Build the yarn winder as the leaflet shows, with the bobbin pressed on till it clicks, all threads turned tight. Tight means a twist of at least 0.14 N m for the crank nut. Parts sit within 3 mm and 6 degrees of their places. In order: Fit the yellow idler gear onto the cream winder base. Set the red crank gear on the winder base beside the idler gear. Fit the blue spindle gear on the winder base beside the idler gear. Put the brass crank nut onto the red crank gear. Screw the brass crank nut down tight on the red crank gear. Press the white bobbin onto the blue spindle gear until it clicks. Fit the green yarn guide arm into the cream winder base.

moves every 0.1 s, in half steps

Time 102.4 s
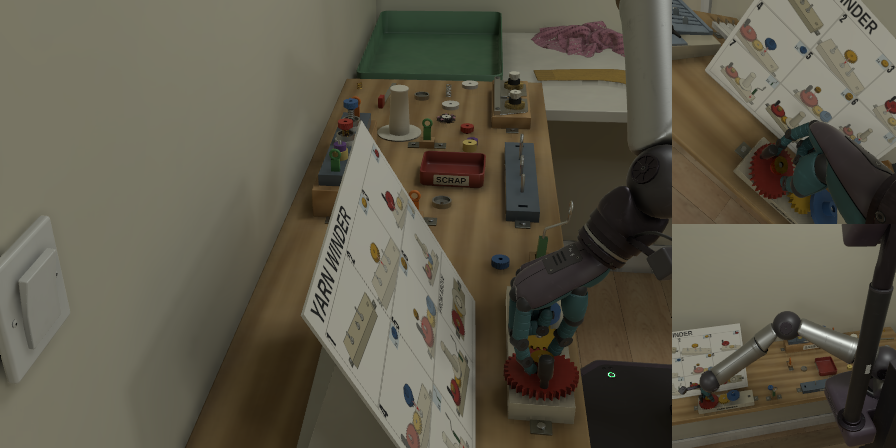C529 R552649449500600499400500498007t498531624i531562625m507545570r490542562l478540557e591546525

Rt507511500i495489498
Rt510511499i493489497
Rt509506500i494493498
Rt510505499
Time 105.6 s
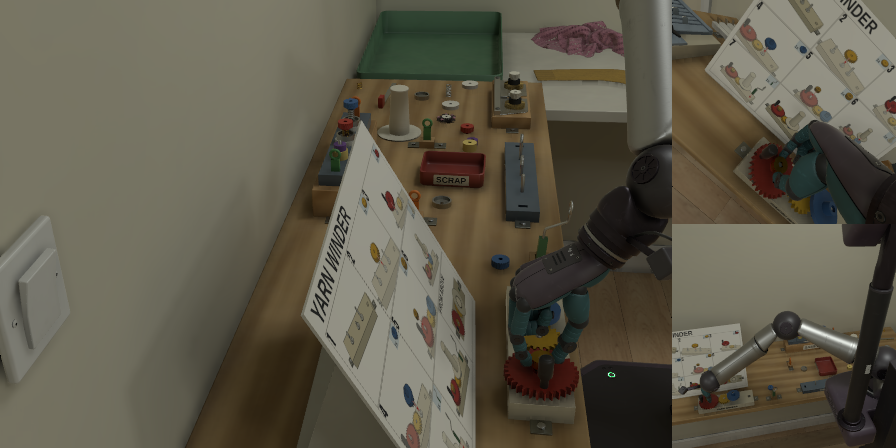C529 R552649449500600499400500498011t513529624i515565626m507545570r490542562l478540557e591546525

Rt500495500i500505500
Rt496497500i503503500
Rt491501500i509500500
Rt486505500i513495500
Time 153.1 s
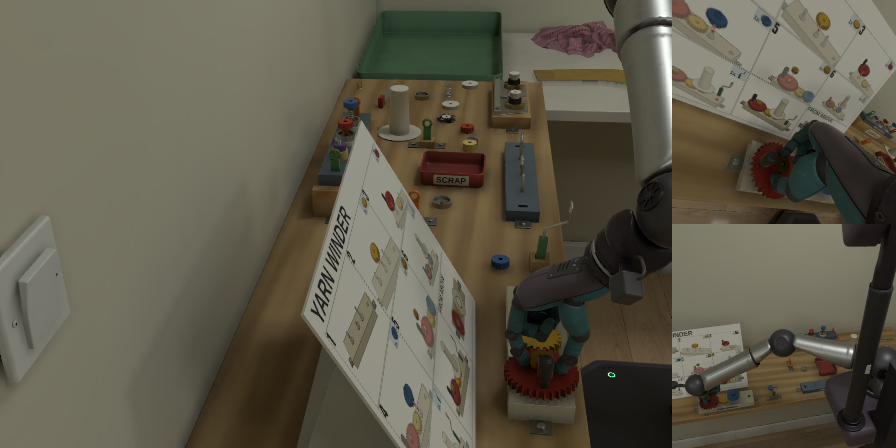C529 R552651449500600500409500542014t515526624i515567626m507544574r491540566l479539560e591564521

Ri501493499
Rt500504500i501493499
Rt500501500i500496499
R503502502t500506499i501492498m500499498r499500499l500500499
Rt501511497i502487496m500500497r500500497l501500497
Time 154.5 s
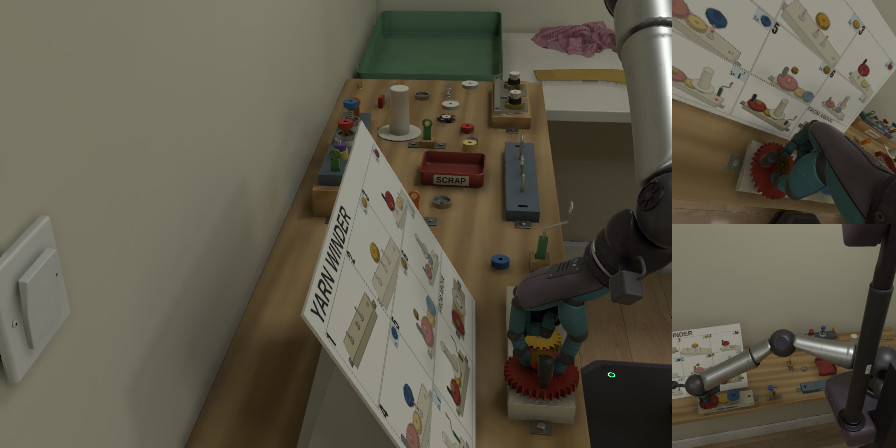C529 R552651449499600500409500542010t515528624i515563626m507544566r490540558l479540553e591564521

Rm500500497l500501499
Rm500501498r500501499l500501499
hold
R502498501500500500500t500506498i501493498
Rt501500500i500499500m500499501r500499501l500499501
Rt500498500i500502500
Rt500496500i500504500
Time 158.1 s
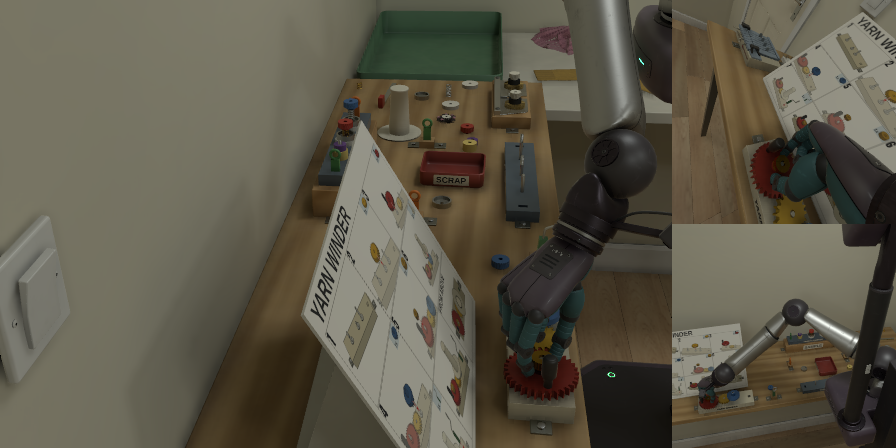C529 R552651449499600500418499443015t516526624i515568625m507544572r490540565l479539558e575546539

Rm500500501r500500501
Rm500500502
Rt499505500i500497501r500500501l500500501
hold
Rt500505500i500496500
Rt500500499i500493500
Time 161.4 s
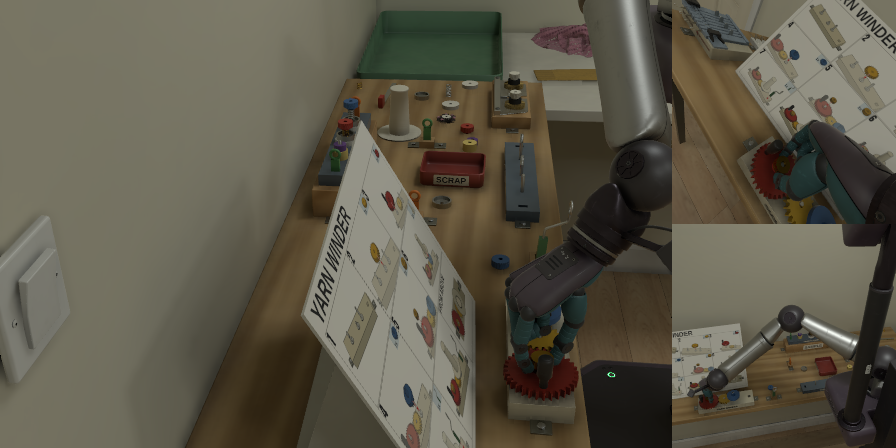C529 R552651449499600499404499474010t512529624i515564625m507545563r490543556l478542551e580549533

R503502502500538500500
R503502502501532498500t508514497i502488497
R504502500500524500500
R504502500500518500500
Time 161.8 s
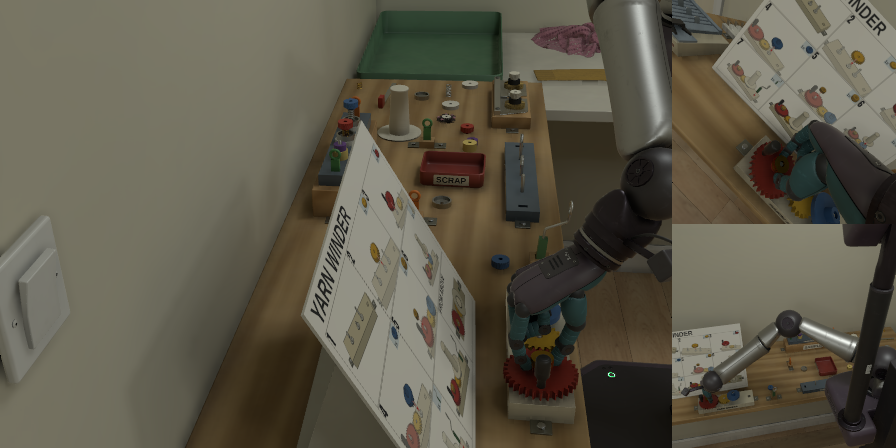C529 R551651449500600499400500493010t511529624i516563625m507545563r490543556l478542551e582552530

R503502502500514500500
R503502502500512500500
R503502502500514500500t509514496
R504502500500514500500
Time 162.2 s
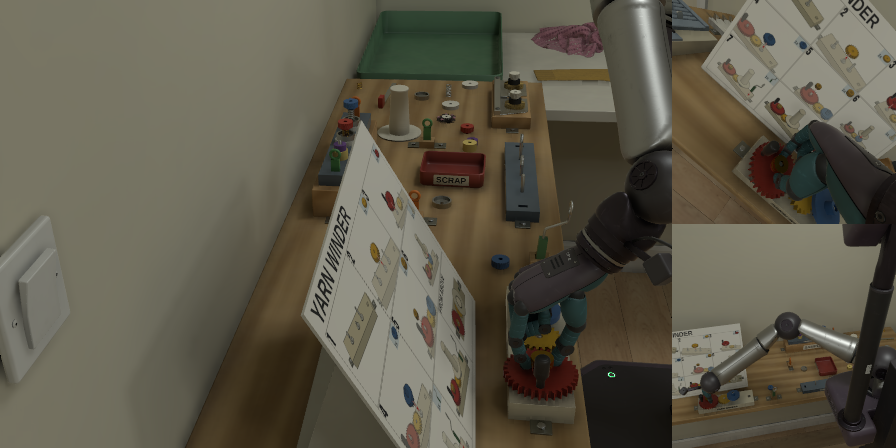C529 R551651450499600499400499500009t511529624i516563625m507545563r490543556l478542551e583553528

R503502502500514500500
R502498501500498500500t510514497
hold
hold
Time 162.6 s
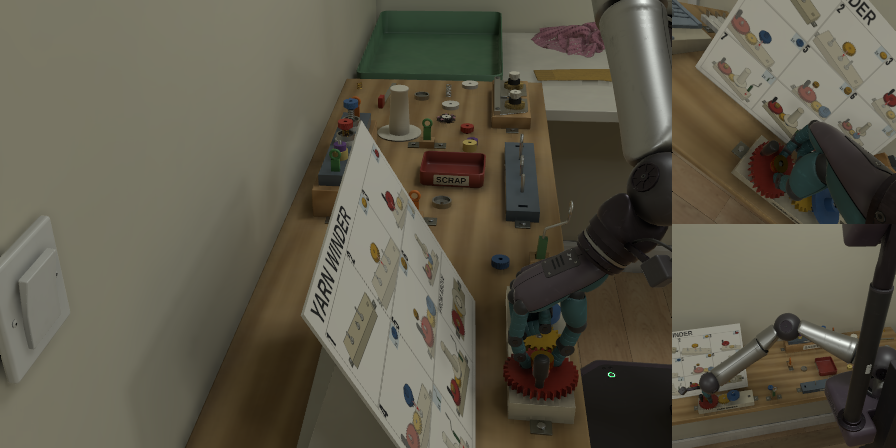C529 R551651450499600500400499502009t512529624i516563625m507545563r490543556l478542551e583553528

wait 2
R502498501t507510498i500493498
Rt502503499i500498499
Rt500499500i500501500
Rt500496500i500503500
Ri501504500
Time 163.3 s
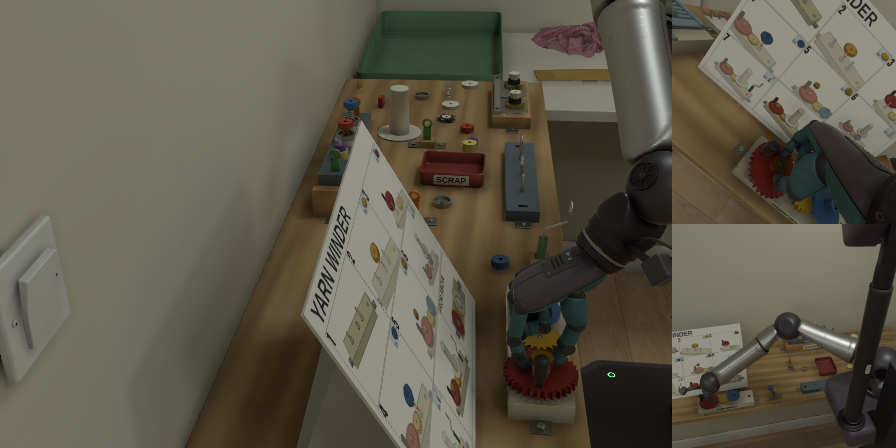C529 R551651450499600499400499501013t512527624i515565625m507545563r490543556l478542551e583553528

Ri500503500
Rt501498500
hold
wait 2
R503498502500496500500
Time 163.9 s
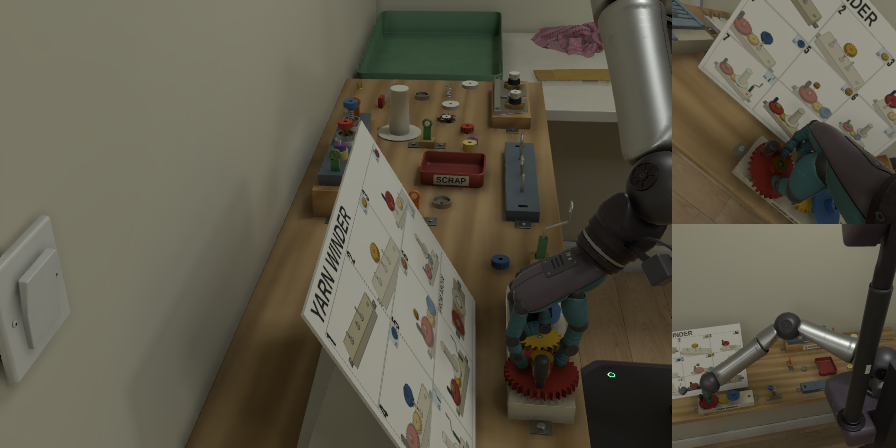C529 R551651450499600499400499502017t513524624i516567625m507545563r490543556l478542551e583553528

R503498502500478500500
R505498503500458500500
R505498503500446500500t500501500m500500501r500499501l500500501
R505498503500440500500t501501500m500499504r500498504l501498502
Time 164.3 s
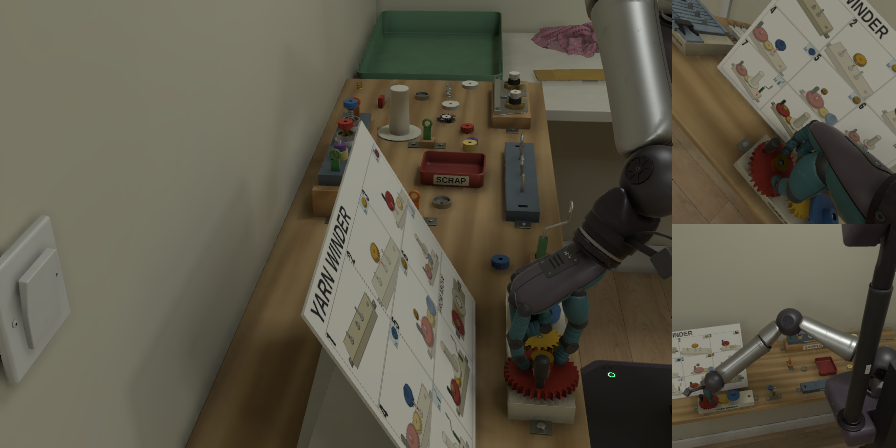C529 R552651450499600500401499483017t513524624i516567625m507545563r490543556l478542551e581550532

R506498501500440500500m500499505l501498503
R506498501500440500500m500499506l500499502
R506498501500440500500r500500502l500500502
R506498501498440499500r500500502l500500502
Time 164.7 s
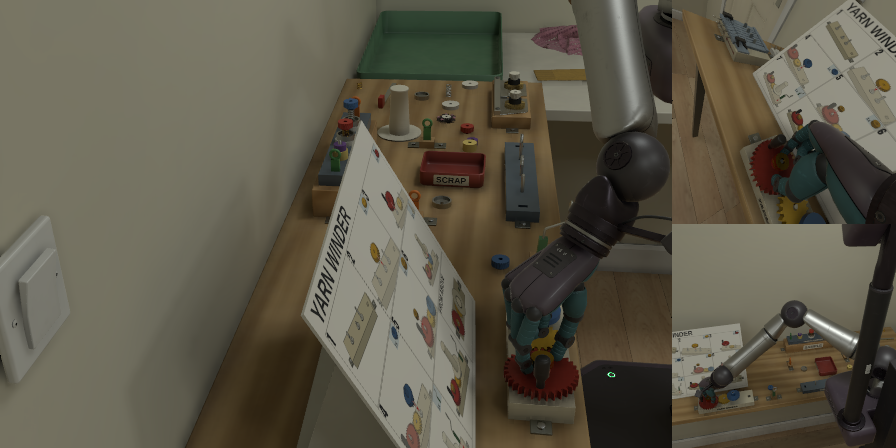C529 R552651450499600500414499450016t514525624i515569626m507544569r490541560l478540554e576546538

R505498503498446499500
R503498502498462499500r500500502
R504498500i500497499
hold
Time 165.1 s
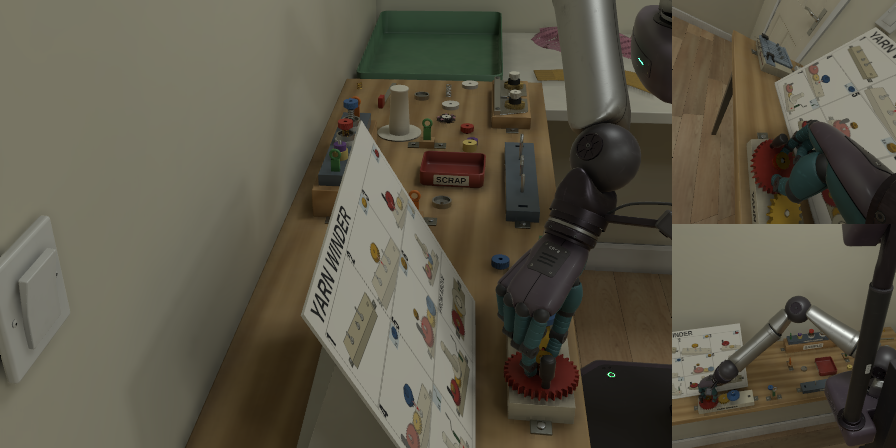C529 R552651450500600499429500430016t514525624i515570626m507544570r490541562l478540556e572546543

Ri500496499
R505498503
R503498502i501495499
hold
R503498502i501494499
Ri501494499
Ri501493499
hold
Rt501505500i500498500m499500505r500499504l501499504
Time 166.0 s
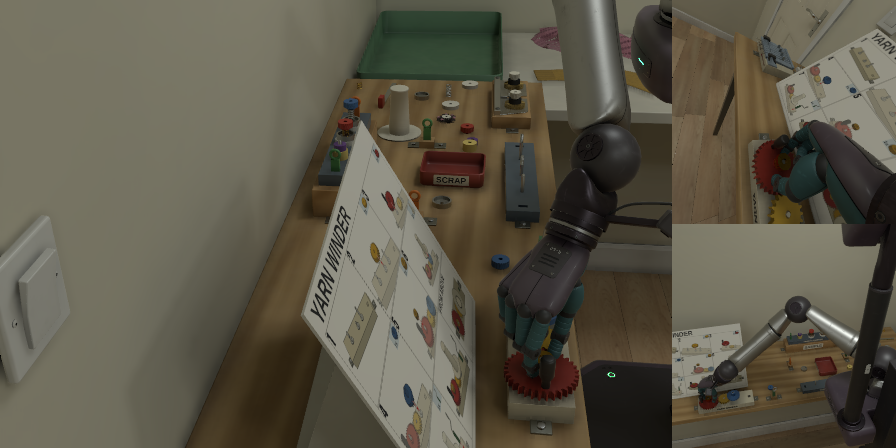C529 R553651450500600499429499429016t514525624i515569625m507544570r490541562l478540556e572546543

R503498502i500499500
Ri500501500
R502498501t501504500m500500501l500500501
Rt501503500i500499500
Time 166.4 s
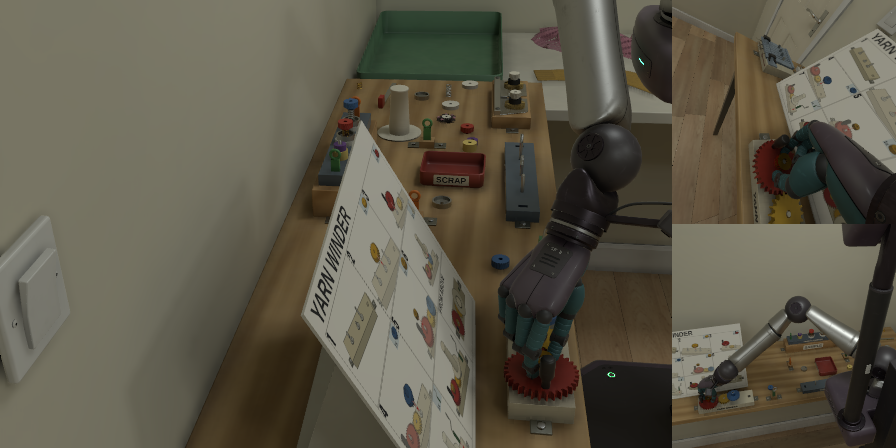C529 R553651450500600499429500429011t515531624i515571626m506544574r490540566l479539560e572546543

Rt501503500
Rt500501500
R501500503t500503499i500494499r500500499l500500499
R501502503t501508498i501489498m500500497r500500497l500500498
Rt501512496i502486496l501500497
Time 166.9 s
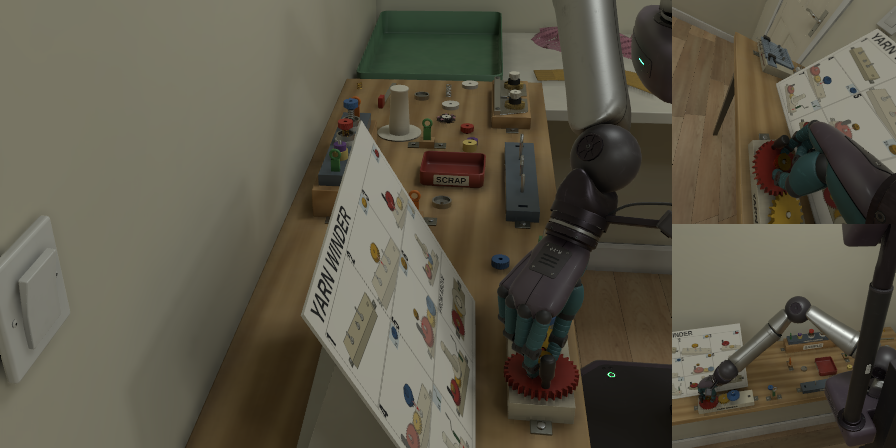C529 R553651450500600499429499429009t515532624i515569626m506543573r490540565l479539558e572546543

R503504502m500500497r500500497
Ri501487497m500500497r500500497l501501497
R503502502t501512496i501487497m500500497
Rt501512497m500500497r500500497l500500498
Rm500500497r500500497l500500498
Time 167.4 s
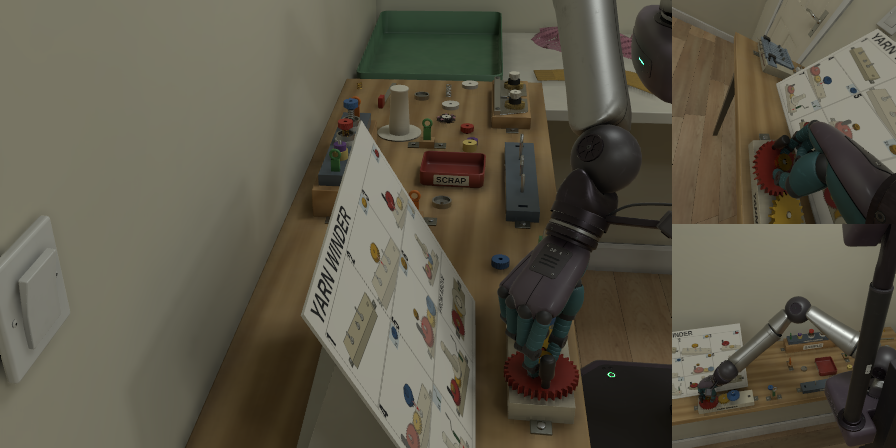C529 R553651449500600499429499429008t515533624i515568625m506544568r491540560l479540555e572546542

hold
Rm500500497r500501497l500501498
hold
hold
Rm500501498r499501499l500501499
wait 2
Rm500501499r500501499l500501499
hold
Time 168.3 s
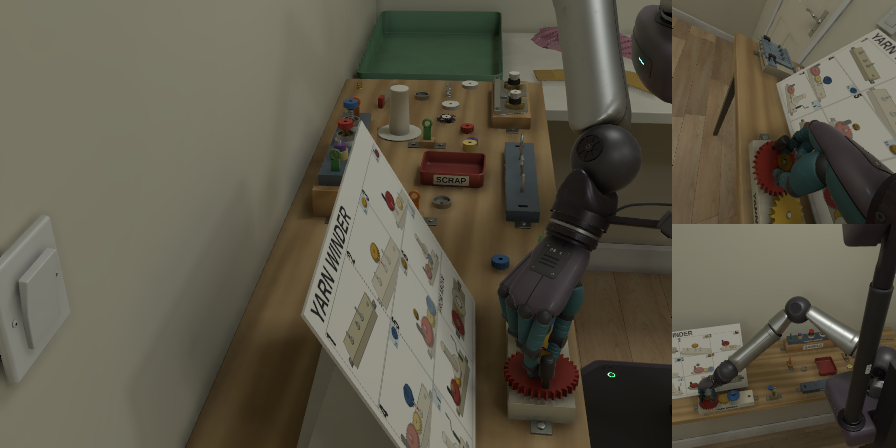C529 R553651449500600499429499429009t515533624i515568625m506545563r490542556l478542551e572546542

hold
R501500503
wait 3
R502502504499506502500
R502502504499514502500
R502502504500522500500
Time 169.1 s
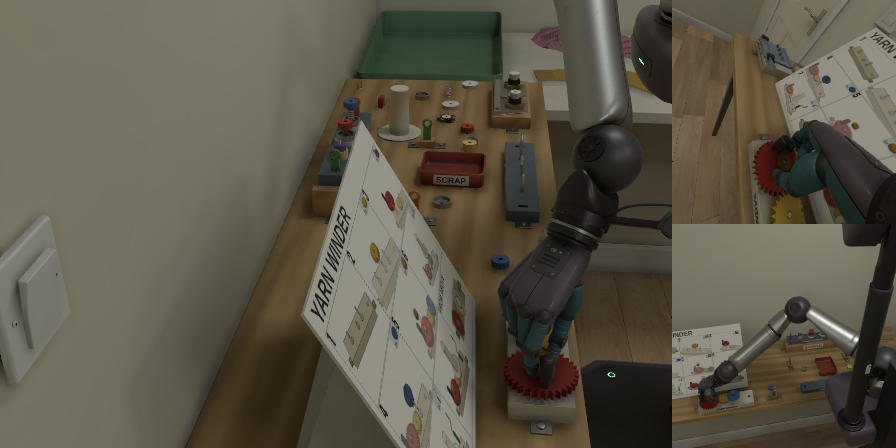C529 R553651449500600499427499431009t515533624i515568625m506545563r490542556l478542551e573546542

R501502503502526501500
R501502503502528501500
R501502503502528501500
R501502503500530500500
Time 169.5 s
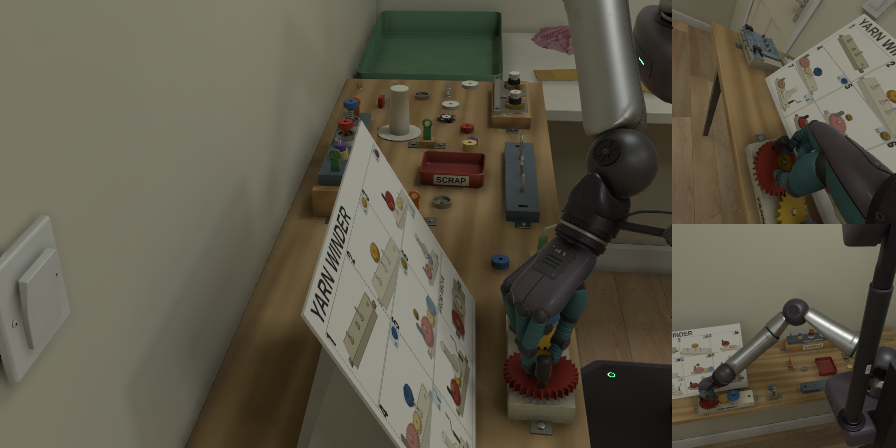C529 R553651449500600499418499443009t514533624i515568625m506545563r490542556l478542551e575546539

R500502504500530500500
R501502503500528500500t504512496r500501500
R501502503500528500500
R502502504500528500500
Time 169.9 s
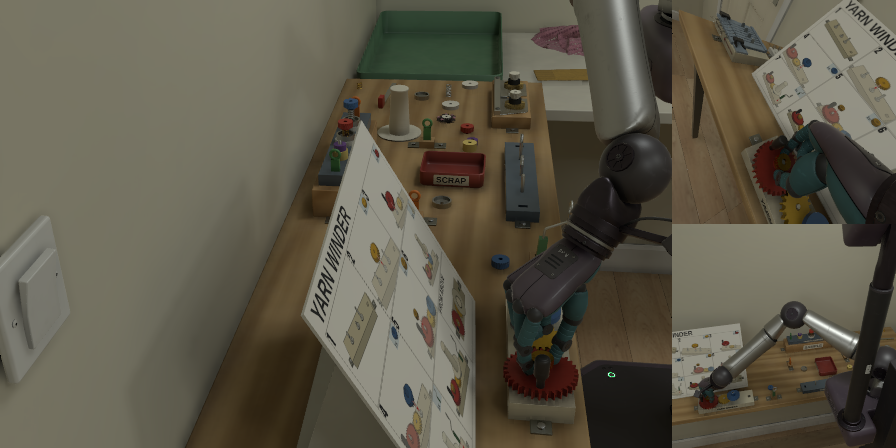C529 R552651449500600499410500457009t513533624i515568625m506545563r490543556l478542551e577547536

R502502504499530502500
R502502504502528501500
R502502504502528501500
R501502503502528501500t506512497i501488497
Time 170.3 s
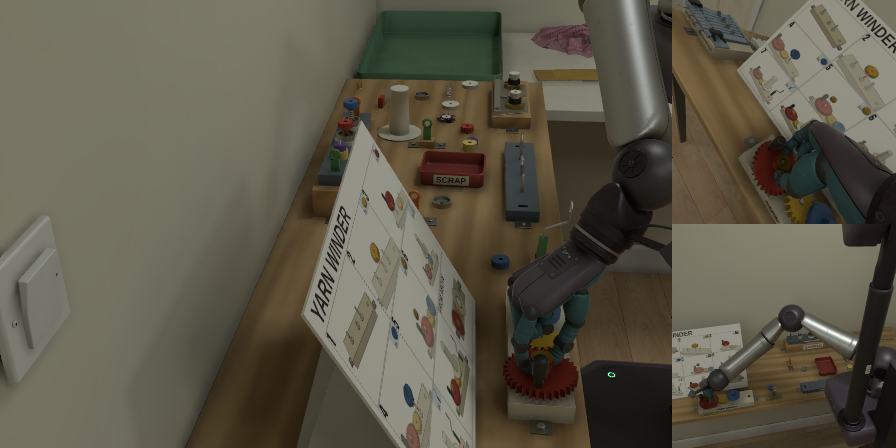C529 R552651449499600499404499472008t512533624i515567625m506545563r490543556l478542551e579549533

R502504504500526500500
R503502502500520500500
R503502499500514500500
R503502502500510500500t507512497i501490498
